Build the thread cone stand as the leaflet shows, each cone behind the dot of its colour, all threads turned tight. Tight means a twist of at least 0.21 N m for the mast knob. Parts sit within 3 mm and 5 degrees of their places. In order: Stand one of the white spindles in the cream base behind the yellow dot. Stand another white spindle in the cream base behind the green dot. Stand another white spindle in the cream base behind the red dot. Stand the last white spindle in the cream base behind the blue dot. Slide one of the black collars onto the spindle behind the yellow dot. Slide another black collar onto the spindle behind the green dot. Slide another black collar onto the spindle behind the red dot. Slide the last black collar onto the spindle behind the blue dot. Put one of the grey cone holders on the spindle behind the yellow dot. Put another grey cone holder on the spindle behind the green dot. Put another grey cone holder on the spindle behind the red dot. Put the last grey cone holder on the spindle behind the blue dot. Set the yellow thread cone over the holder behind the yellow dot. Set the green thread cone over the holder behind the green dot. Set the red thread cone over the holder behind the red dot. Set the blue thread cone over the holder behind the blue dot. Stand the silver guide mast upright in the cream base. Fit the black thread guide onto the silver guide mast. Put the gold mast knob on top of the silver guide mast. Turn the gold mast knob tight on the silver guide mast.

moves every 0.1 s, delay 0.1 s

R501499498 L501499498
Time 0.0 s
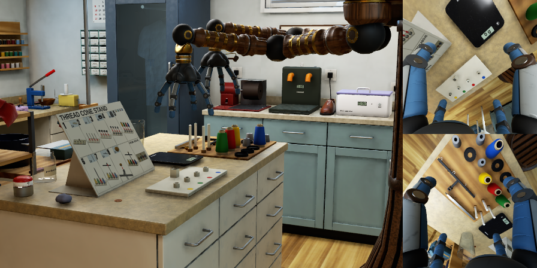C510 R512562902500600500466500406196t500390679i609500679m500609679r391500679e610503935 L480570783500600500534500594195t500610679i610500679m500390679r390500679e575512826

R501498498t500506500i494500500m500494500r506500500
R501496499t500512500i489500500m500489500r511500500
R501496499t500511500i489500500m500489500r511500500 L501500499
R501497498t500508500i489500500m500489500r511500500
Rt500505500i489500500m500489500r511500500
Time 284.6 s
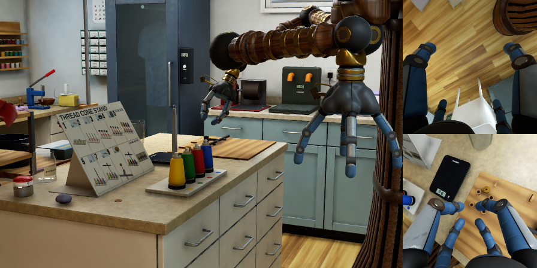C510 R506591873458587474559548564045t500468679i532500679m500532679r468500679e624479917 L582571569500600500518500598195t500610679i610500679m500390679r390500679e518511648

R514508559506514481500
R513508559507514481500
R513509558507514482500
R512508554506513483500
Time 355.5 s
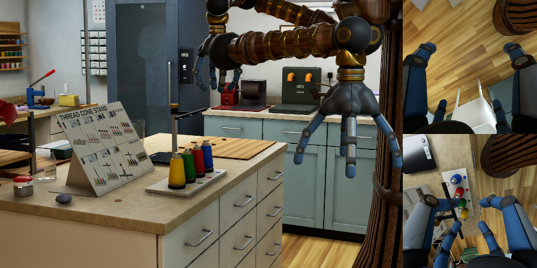C510 R511544745500600500522500402070t500455679i545500679m500545679r456500679e544460844 L582571568500600500518500598195t500610679i610500679m500390679r390500679e518511648

hold
hold
hold
hold
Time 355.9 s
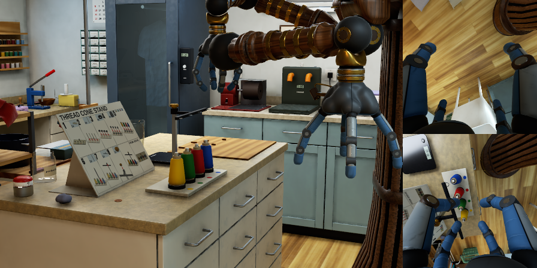C510 R511544745500600500522500402070t500455679i545500679m500545679r456500679e544460844 L582571568500600500518500598195t500610679i610500679m500390679r390500679e518511648

done
